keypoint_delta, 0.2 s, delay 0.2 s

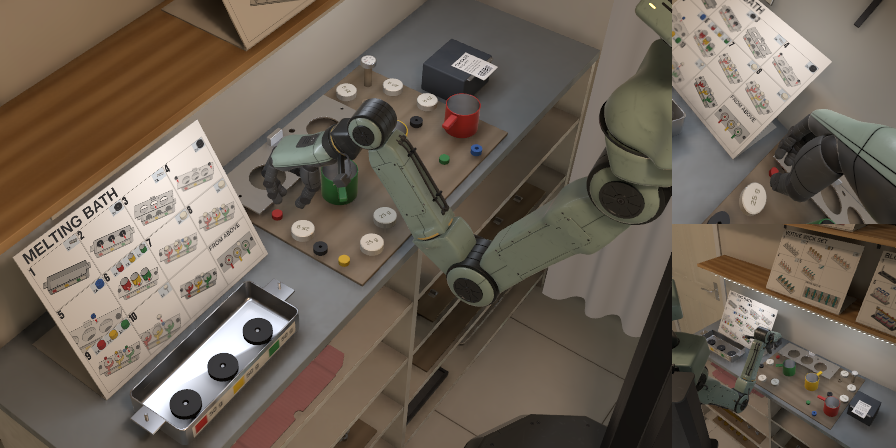R -87 1321 1329, -12 99 4, -92 -13 36, 22, tips 20 35 149, 31 77 150, 8 77 150, -14 48 80. Base. Camera 1422, 0 72 69, 100 0 0

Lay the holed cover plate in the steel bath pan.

R502500594495501503491497516t500500500i500500500m500500500r500500500 B500500500
